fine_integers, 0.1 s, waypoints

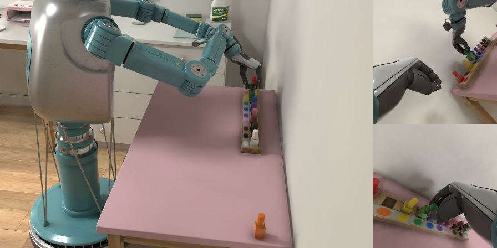R 648 -212 856, 10 -14 -99, 69 -70 17, 9, tips 14 34 124, 22 60 125, 4 55 125. L 709 47 863, 31 -64 -71, -31 64 -71, 0, tips 14 -43 124, 21 -53 125, 4 -49 125. Base. Camera -112 -1529 1560, 31 81 -51, 94 -34 3
64777,-21245,85647,27514,11290,610,891,1447,3380,12426,2191,6004,12521,409,5537,12510,70874,4736,86333,-6186,26847,-11108,0,1409,-4293,12358,2114,-5274,12500,399,-4946,12496,0,0,0

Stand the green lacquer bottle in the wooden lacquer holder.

65407,-21314,84353,27123,11135,784,0,1642,4362,12133,2043,5002,12162,450,5399,12435,70855,4657,86316,-6253,26840,-11097,0,1371,-4509,12256,2132,-5187,12517,438,-4791,12435,9,75,8
